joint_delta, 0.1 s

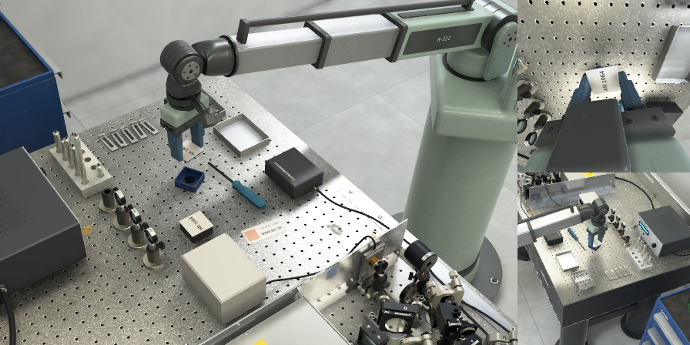R joints -41 102 198 199 0 -102 74, 710 576 972, 0 0 -100, -55 -84 0, 50. Camera 419 1680 1985, 9 -72 -69, -99 -14 2

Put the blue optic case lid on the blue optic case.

R487500505505500500418492
